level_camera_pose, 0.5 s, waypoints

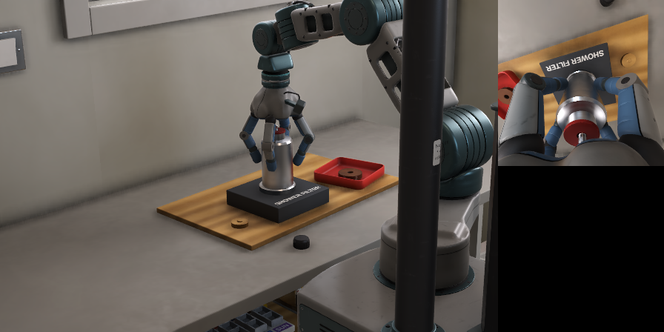R 41 580 1696, 0 100 0, -96 0 29, 68, tips 0 -43 157, 43 0 157, 0 44 157, -43 0 157. Base. Camera 702, -1 33 94, 100 3 0
R510645674500600500404500529068t500500500i500500500m500500500r500500500 B500500500

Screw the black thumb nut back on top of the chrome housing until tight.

R510625674500600500403500523083t500492501i508500500m500508500r493500501
